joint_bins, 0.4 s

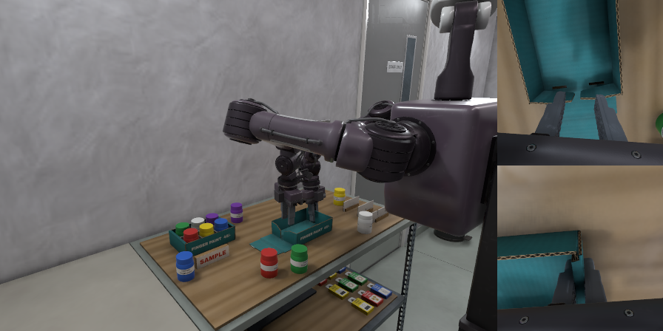R joints 95 9 -121 70 -67 21 -31, 521 -66 35, -14 -1 -99, 6 -100 0, 8. L joints 103 34 -114 106 -66 3 61, 475 115 101, 8 -8 -99, -98 17 -9, 34. Torso joints 801. Base. Camera -254 769 553, 80 -54 -26, -57 -82 -2

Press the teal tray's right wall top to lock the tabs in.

127 127 127 127 129 128 128 1 136 103 120 163 143 83 78 0 129 128 128 128
